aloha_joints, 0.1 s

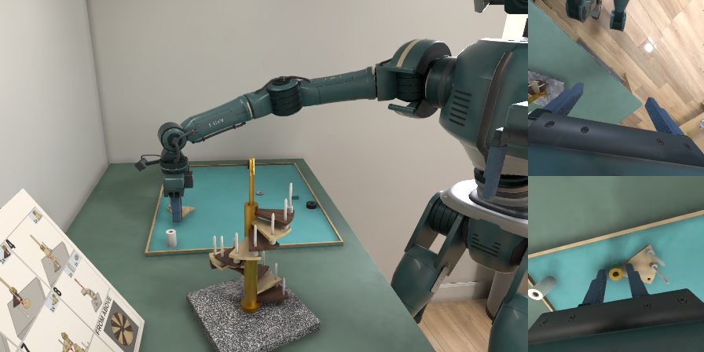R joints 75 50 -94 35 -82 73 15, 525 -554 24, 0 0 -100, -52 -85 0, 35. L joints 98 47 -75 116 -76 106 -107, 379 174 292, 0 0 -100, 0 100 0, 110. Torso joints 361. Base. Camera 936 307 504, -59 -72 -37, -78 62 2
[1.705, 0.815, -1.303, 2.033, -1.319, 1.852, -1.875, 1.00, 1.300, 0.878, -1.641, 0.607, -1.437, 1.272, 0.261, 0.32, 0.361, 0.000, 0.000, 0.000]

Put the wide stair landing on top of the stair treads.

[1.705, 0.815, -1.303, 2.033, -1.319, 1.852, -1.875, 1.00, 1.300, 0.872, -1.641, 0.597, -1.436, 1.273, 0.257, 0.00, 0.361, 0.000, 0.000, 0.000]
